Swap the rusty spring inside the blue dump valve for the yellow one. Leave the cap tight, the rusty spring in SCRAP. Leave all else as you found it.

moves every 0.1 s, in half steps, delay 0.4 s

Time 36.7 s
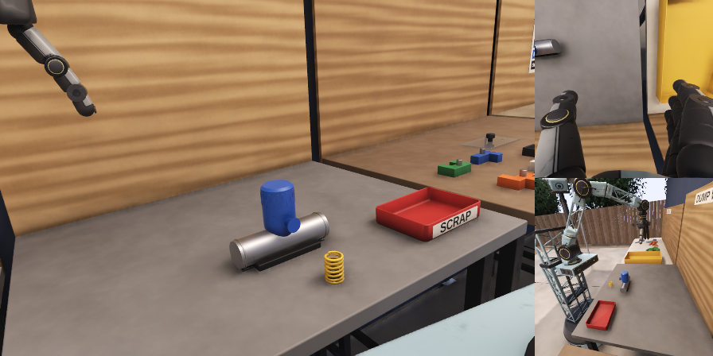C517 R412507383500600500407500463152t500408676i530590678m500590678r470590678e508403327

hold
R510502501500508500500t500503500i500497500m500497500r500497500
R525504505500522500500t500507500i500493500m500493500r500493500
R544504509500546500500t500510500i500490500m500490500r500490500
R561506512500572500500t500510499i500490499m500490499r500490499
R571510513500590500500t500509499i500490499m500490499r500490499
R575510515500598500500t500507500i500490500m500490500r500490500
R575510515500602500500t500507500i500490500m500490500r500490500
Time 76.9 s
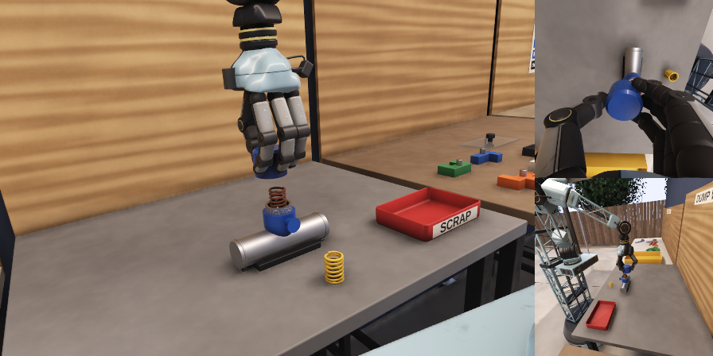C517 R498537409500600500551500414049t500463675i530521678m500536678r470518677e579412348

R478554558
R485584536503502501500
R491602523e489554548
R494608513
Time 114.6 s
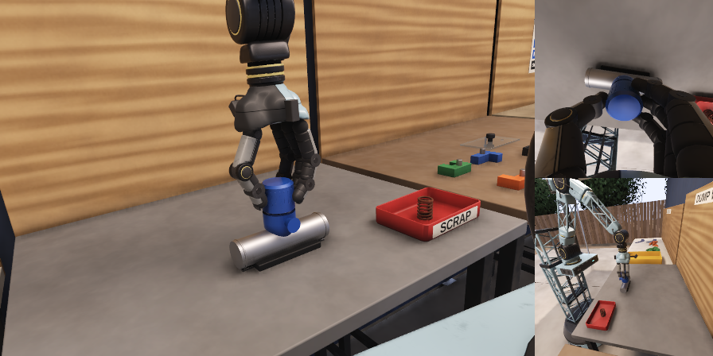C517 R502550401501600498585500553049t500463675i530521677m500536677r470519677e535397330

R500500500501594497500
R500500500501594497500
R500500500499594496500e479502494
R499500498499594496500
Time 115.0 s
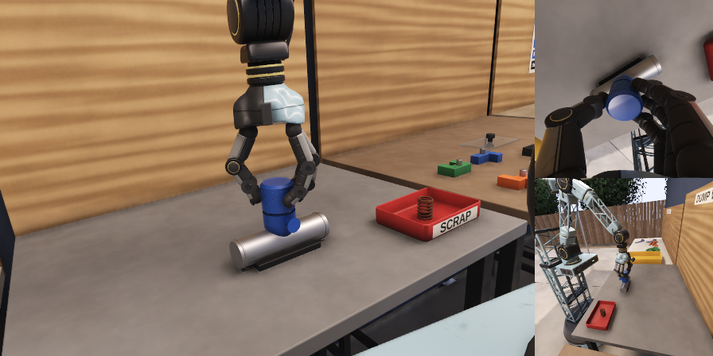C517 R502551401501600498600499495049t500464675i530521677m500536678r470520677e529397328

R499500498499580496500
R499500498501544497500
R499500498499514498500
hold
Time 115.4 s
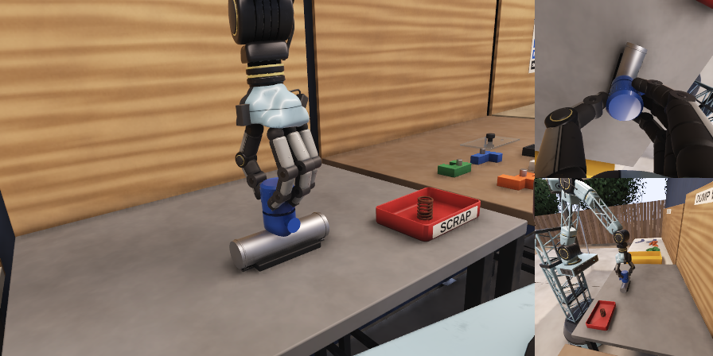C517 R502551401501600497568497427049t500464675i530521677m500537678r470520677e524397326

hold
Rt500518496i500492498m500486497r500495499
Rt500503500i500499500m500498500r500499500e492500498
Rt500499500i500501500m500501500r500501500
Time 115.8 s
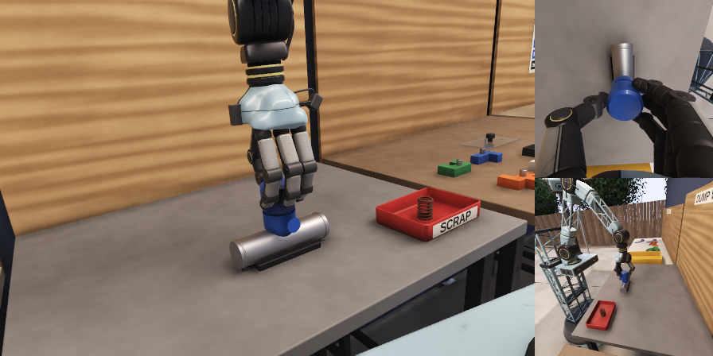C517 R502551401501600498544497410049t500464675i530521677m500537678r470520677e522398325

Re488502496
R501502497500498500500t500500499r500501500
R502500499500496500500t500500499i500501500m500501500r500502500
R503498501500486500500t500497500i500504500m500504500r500505500
R503498501498470501500t500492500i500513500m500508500r500514500
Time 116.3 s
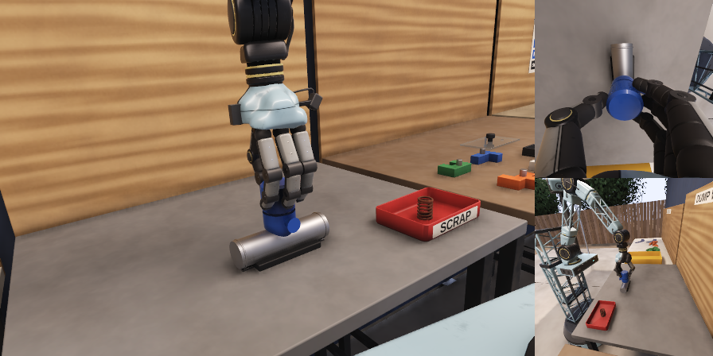C517 R502550401502600498544497410052t500462676i530523678m500538678r470520678e521398325

R502498499498442501500t500489500i500518500m500508500r500521500e523496509
R503500501498418501500t500493500i500515500r500518500
R501500502499408503500t500498500m500502500r500510500
R500500500499406503500m500499500r500503500
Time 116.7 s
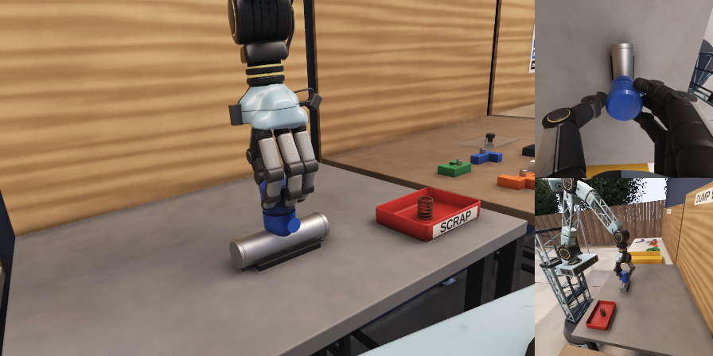C517 R502550401502600498548497412056t500460675i530524678m500539678r470523677e520398324

R500498500499406503500t500502500m500498500
R501498502498406501500t500503500m500497500
R499500503498406501500m500497500
R500500500498406504500m500497500
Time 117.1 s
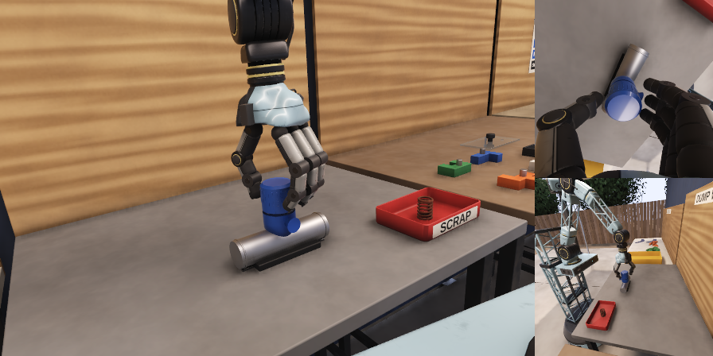C517 R502550401502600497586497448071t500452675i530541678m500547678r470542678e525397326

R500500500498408504500
R500500500498408501500e529502512
R498500501498406501500
R500500500498406504500
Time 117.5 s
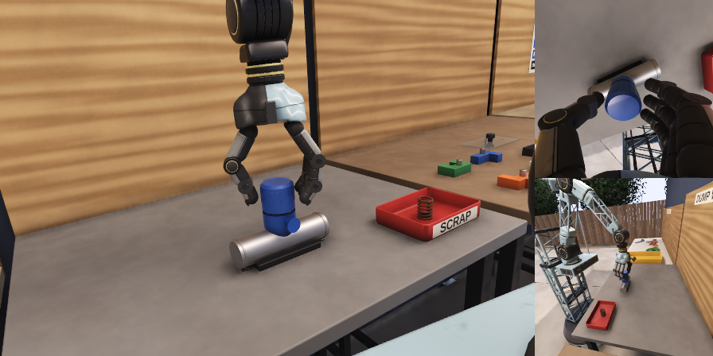C517 R502550401502600498599498515067t500454675i530542678m500544678r470543678e529397328

R500500500498406504500
R500500500498406501500
R500500500498406501500
R500500500498408501500
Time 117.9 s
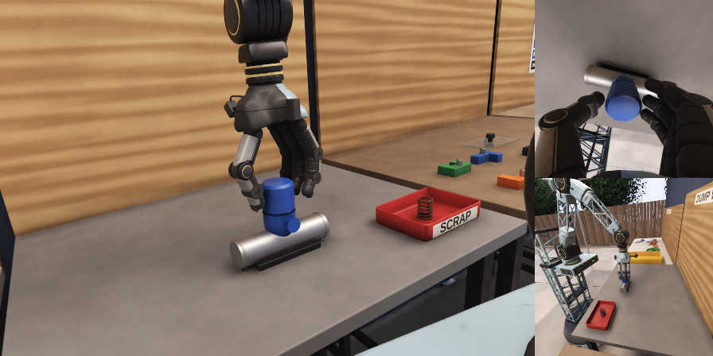C517 R502550401502600498567500574064t500455675i530542678m500543678r470543678e535397330

R500500500497406502500
R500500500497404502500
R500500500498404504500e535506513
R499500498499404503500
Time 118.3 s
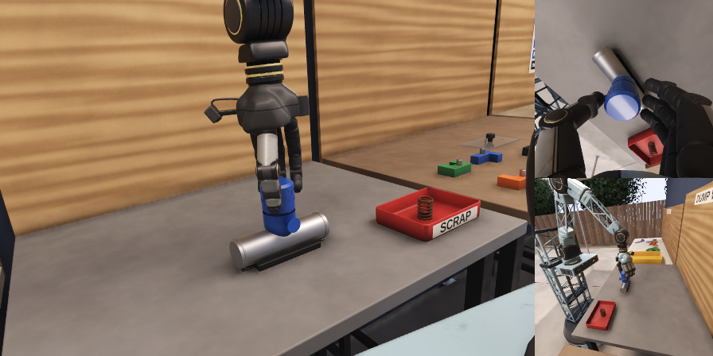C517 R502550401502600498505502600064t500455675i530542678m500543678r470543678e539398332

R500500500499402503500
R499500498498402501500
R500500500497402502500
R500500500497402502500e539512520
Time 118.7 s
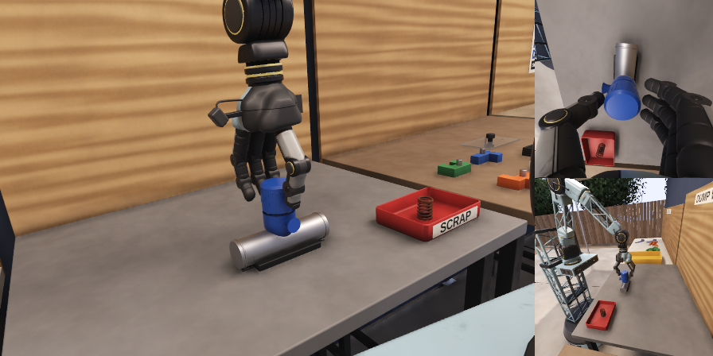C517 R501550401502600497447503585064t500455675i530542678m500543678r470543678e545399335

R500500500498402501500
R502500499499402503500
R499500498498402504500e545516521
R502500499497400502500
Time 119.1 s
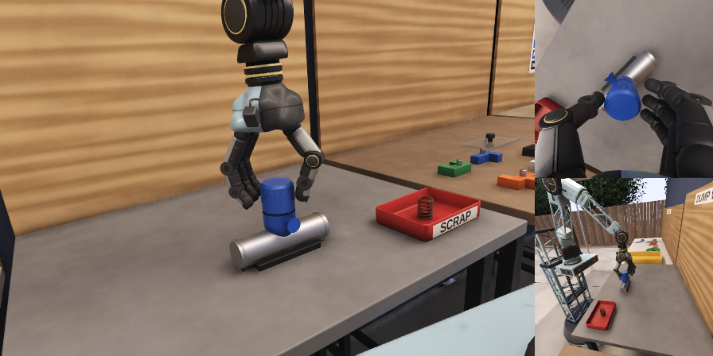C517 R501550401502600498402502520064t500455675i530542678m500543678r470543678e552400337

R501500502498398501500
R499500498498398501500e550524525
R501500497498398501500
R503502501497398502500
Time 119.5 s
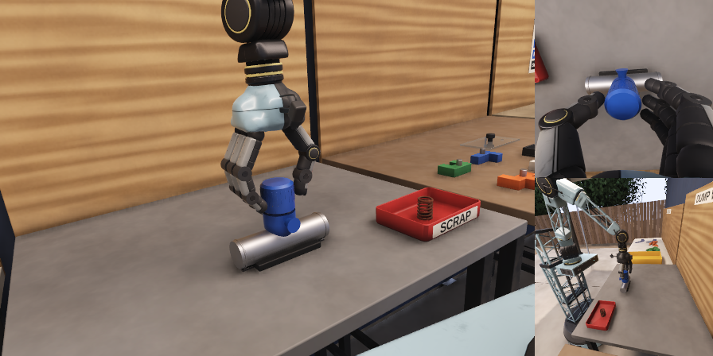C517 R501550401501600498413500450064t500455675i530542678m500543678r470543678e560403341

R500502500497398502500
R500500500498398504500
R500500500498398504500
R503500501498400501500e555546533
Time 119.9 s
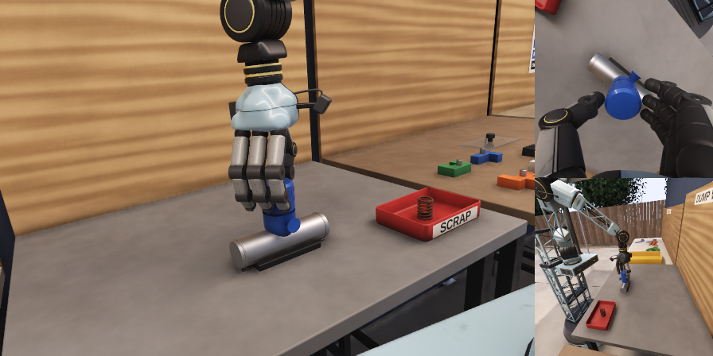C517 R501550401502600498471498404064t500455675i530542678m500543678r470543678e570408346

R501502502498406501500
R500502500498440501500
R500500500500476500500
hold
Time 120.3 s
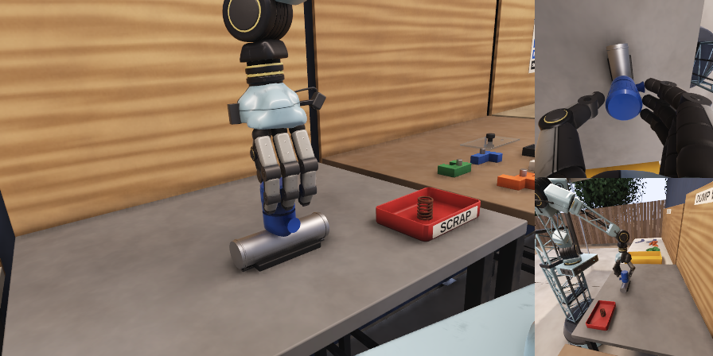C517 R501550400501600497544497410064t500455675i530542678m500543678r470543678e582416352

hold
Ri500499500m500499500r500499500
Rt500504500i500495500m500495500r500496500
Rt500508500i500492500m500492500r500492500
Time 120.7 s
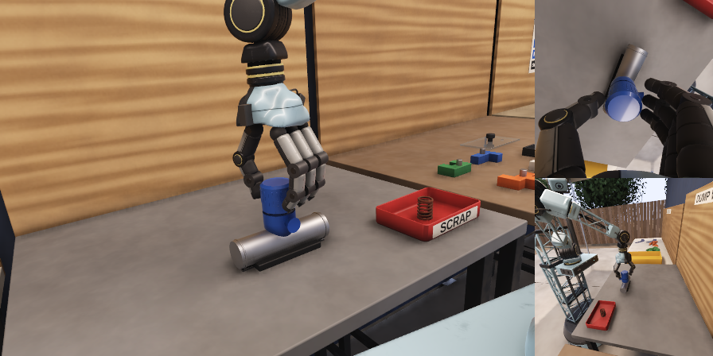C517 R502550401502600497579497439064t500455675i530542678m500543678r470543678e589422357

Rt500511500i500489500m500489500r500490500
R500500500500502500500t500511500i500489500m500488500r500489500
R500500500500504500500t500499500i500488500m500501500r500489500
R500500500500514500500t500498500i500489500r500489500
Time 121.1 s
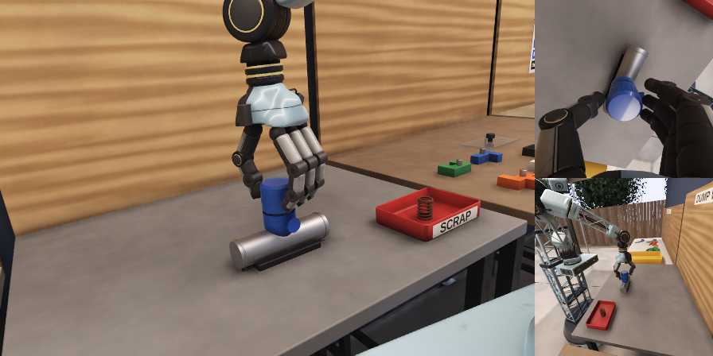C517 R501550401502600498579497439062t500455675i530541678m500541678r470542678e589422357

R499500498500530500500i500488500r500489500
R499500498502560499500i500494500r500489500
R499500498502584499500t500512498i500498499m500492499r500498499
R497500499502598499500t500524494i500494497m500486497r500495497
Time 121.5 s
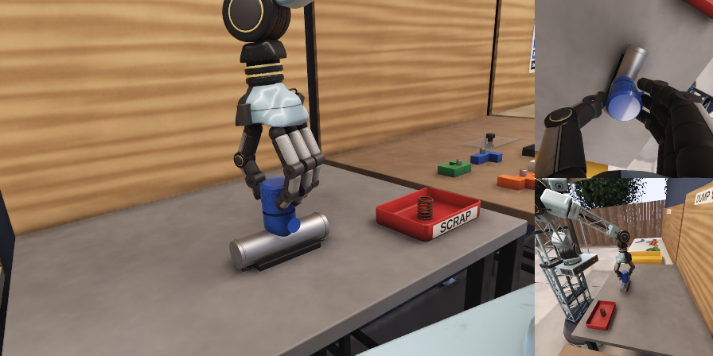C517 R501550401502600498578497438052t500461676i530528678m500537679r470529678e588422357

R498500501502602499500t500533489i500489495m500482496r500490495
R499498498503602498500t500530490i500488495r500489495
R499498498503602498500t500531489i500486494m500480495r500487495
R499498498503604498500i500486495r500488496
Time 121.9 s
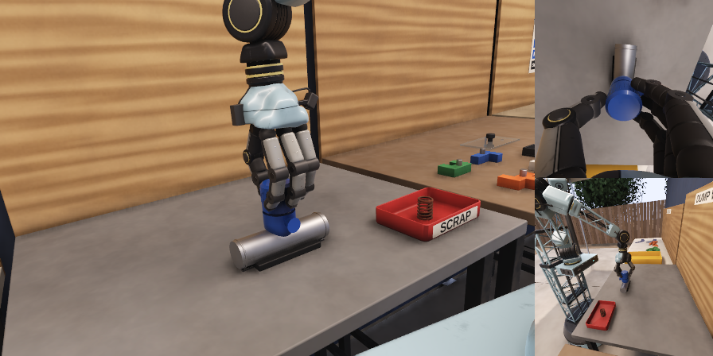C517 R501550400502600497548497412054t500460676i530520678m500537678r470521678e583416353

R497498499502604499500e453476476
R497498499503602498500
R497498499502600496500
R496498501502600496500
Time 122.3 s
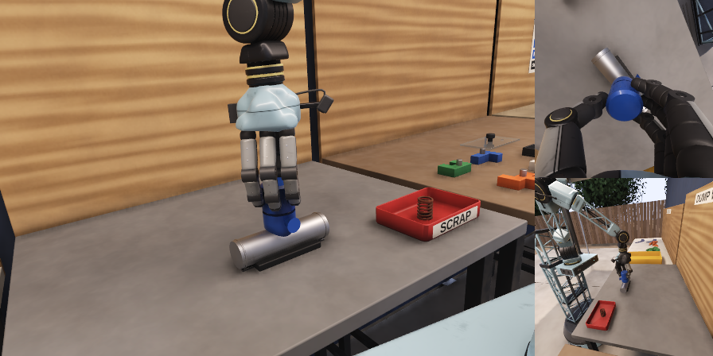C517 R502551401502600497476498403050t500463675i530520677m500537678r470520677e571408347

R496498501502598496500
R496498501502598496500
R497498502502598496500
R497498502502598496500
